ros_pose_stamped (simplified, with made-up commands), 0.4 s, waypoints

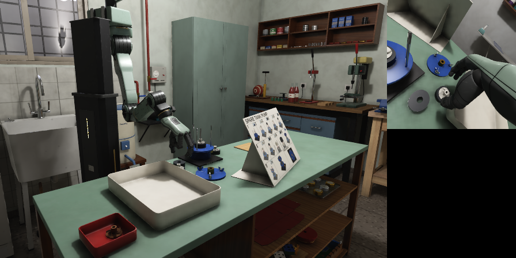R -107 -568 99, 1 0 -100, -8 -100 0, 70, tips 20 12 149, 31 100 150, 8 101 150, -13 49 79. Base. Camera -1015 -1227 457, 82 53 -22, 55 -84 0
pose: {position: {x: -0.1073, y: -0.5680, z: 0.0990}, orientation: {x: -0.999, y: 0.040, z: -0.006, w: 0.002}}
gripper: {position: 0.0697}
thumb: {thumb_x: 0.0198, thumb_y: 0.0116, thumb_z: 0.1491}
index: {index_x: 0.0311, index_y: 0.1000, index_z: 0.1503}
middle: {middle_x: 0.0085, middle_y: 0.1008, middle_z: 0.1502}
ring: {ring_x: -0.0133, ring_y: 0.0488, ring_z: 0.0792}
base: {forward: 0.0000, left: 0.0000, turn_left: 0.000}

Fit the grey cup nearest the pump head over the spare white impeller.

pose: {position: {x: -0.1215, y: -0.5693, z: 0.0838}, orientation: {x: -0.999, y: 0.050, z: -0.001, w: 0.000}}
gripper: {position: 0.0700}
thumb: {thumb_x: 0.0199, thumb_y: 0.0114, thumb_z: 0.1490}
index: {index_x: 0.0311, index_y: 0.0994, index_z: 0.1503}
middle: {middle_x: 0.0084, middle_y: 0.1010, middle_z: 0.1502}
ring: {ring_x: -0.0133, ring_y: 0.0487, ring_z: 0.0786}
base: {forward: -0.0003, left: 0.0000, turn_left: 0.000}
